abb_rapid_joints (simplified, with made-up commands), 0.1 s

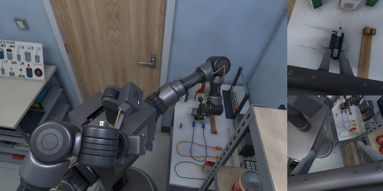R joints 153 32 -70 100 -70 71 -95, 236 -83 632, -9 54 -83, 84 49 23, 110. L joints -42 117 -8 133 -67 -21 85, 193 594 48, -26 43 -87, 86 52 0, 22. Torso joints 751. Base. Camera 446 -288 1160, -43 52 -74, 76 64 0
T_ROB_R: MoveAbsJ [152.6,31.5,-69.7,100.0,-69.7,71.2,-94.9], v10, fine, tool0;
T_ROB_R: g_MoveTo 110.0;
T_ROB_L: MoveAbsJ [-41.8,117.2,-8.1,133.2,-66.8,-20.8,84.9], v10, fine, tool0;
T_ROB_L: g_MoveTo 21.7;
Set_torso [751.2];
Set_base [0.0,0.0,0.0];

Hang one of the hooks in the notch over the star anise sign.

T_ROB_L: MoveAbsJ [-41.1,116.9,-8.7,133.5,-66.8,-21.2,85.0], v30, fine, tool0;
T_ROB_L: g_MoveTo 13.7;
